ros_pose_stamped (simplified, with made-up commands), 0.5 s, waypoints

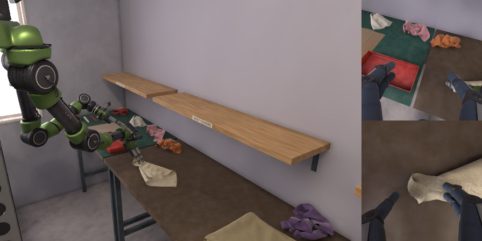R 607 140 822, 32 2 -95, 6 -100 0, 90, tips 0 -55 147, 12 51 150, -12 53 149. L 557 324 1002, 69 16 -71, 23 -97 0, 107, tips 0 62 146, 12 -62 147, -12 -62 147. Base. Camera -34 -1310 1607, 52 78 -33, 83 -56 0
right_pose: {position: {x: 0.6068, y: 0.1396, z: 0.8223}, orientation: {x: -0.987, y: -0.030, z: -0.161, w: 0.005}}
right_gripper: {position: 0.0902}
right_thumb: {thumb_x: 0.0000, thumb_y: -0.0555, thumb_z: 0.1473}
right_index: {index_x: 0.0115, index_y: 0.0510, index_z: 0.1496}
right_middle: {middle_x: -0.0115, middle_y: 0.0526, middle_z: 0.1492}
left_pose: {position: {x: 0.5572, y: 0.3239, z: 1.0018}, orientation: {x: -0.917, y: -0.108, z: -0.381, w: 0.045}}
left_gripper: {position: 0.1070}
left_thumb: {thumb_x: 0.0000, thumb_y: 0.0624, thumb_z: 0.1457}
left_index: {index_x: 0.0115, index_y: -0.0615, index_z: 0.1470}
left_middle: {middle_x: -0.0115, middle_y: -0.0619, middle_z: 0.1471}
base: {forward: 0.0000, left: 0.0000, turn_left: 0.000}

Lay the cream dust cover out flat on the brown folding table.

right_pose: {position: {x: 0.5957, y: 0.0896, z: 0.8828}, orientation: {x: -0.975, y: -0.030, z: -0.221, w: 0.007}}
right_gripper: {position: 0.1097}
right_thumb: {thumb_x: 0.0000, thumb_y: -0.0642, thumb_z: 0.1455}
right_index: {index_x: 0.0115, index_y: 0.0616, index_z: 0.1470}
right_middle: {middle_x: -0.0115, middle_y: 0.0628, middle_z: 0.1466}
left_pose: {position: {x: 0.5598, y: 0.2944, z: 0.9974}, orientation: {x: -0.916, y: -0.108, z: -0.383, w: 0.045}}
left_gripper: {position: 0.1097}
left_thumb: {thumb_x: 0.0000, thumb_y: 0.0636, thumb_z: 0.1455}
left_index: {index_x: 0.0115, index_y: -0.0630, index_z: 0.1468}
left_middle: {middle_x: -0.0115, middle_y: -0.0632, middle_z: 0.1469}
base: {forward: -0.0004, left: 0.0000, turn_left: 0.000}
